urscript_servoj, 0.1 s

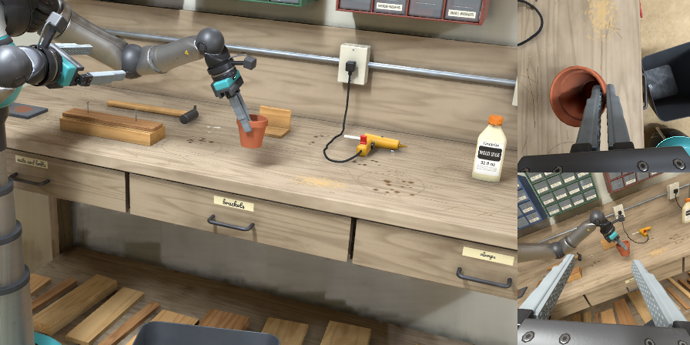R joints 30 38 -2 112 -66 77 -16, 384 -81 354, 12 98 -14, 90 -17 -40, 80. L joints 37 46 -20 93 -142 92 15, 509 364 124, 41 16 -90, 5 -99 -15, 6. Torso joints 352. Camera 1138 -1207 661, -33 87 -36, 93 37 5
servoj([0.5224, 0.6611, -0.0287, 1.9585, -1.1434, 1.3386, -0.2783]) # right
rq_move(0) # right
servoj([0.6377, 0.8020, -0.3534, 1.6178, -2.4722, 1.6019, 0.2641]) # left
rq_move(235) # left
set_torso([0.352])

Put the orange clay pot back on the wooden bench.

servoj([0.5322, 0.8550, -0.3160, 1.6219, -2.4588, 1.5238, 0.2681]) # left
rq_move(255) # left
